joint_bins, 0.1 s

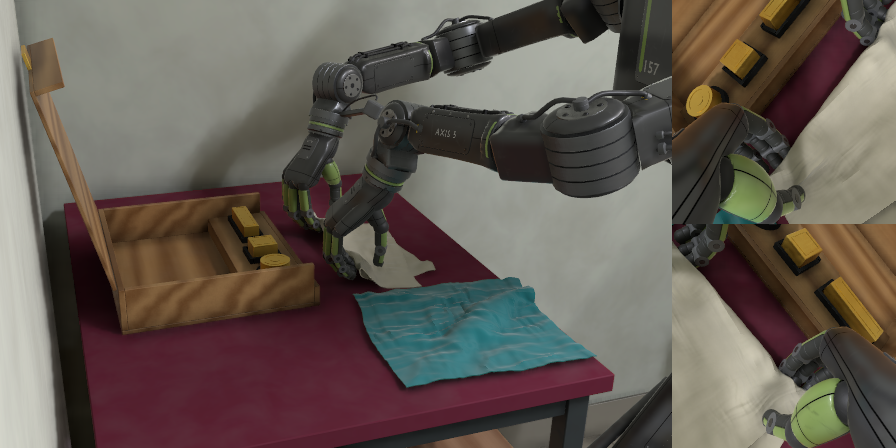R joints 49 54 -57 88 72 -63 3, 502 -299 28, -26 -2 -97, 88 42 -24, 25, tips 15 27 124, 21 67 125, 4 66 125, -12 67 121, -27 69 110. L joints 71 1 -92 72 55 -66 63, 489 -118 30, -27 -3 -96, -92 29 25, 25, tips 15 -27 125, 21 -67 125, 4 -67 126, -13 -67 121, -28 -68 110. Torso joints 432. Base. Camera 832 965 546, -25 -89 -37, -96 26 1

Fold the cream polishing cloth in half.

127 131 129 132 127 129 132 65 128 128 128 128 128 128 128 128 128 128 128 128 128 128 128 129 130 129 132 126 127 130 65 128 128 128 128 128 128 128 128 128 128 128 128 128 128 128 128 128 128 128
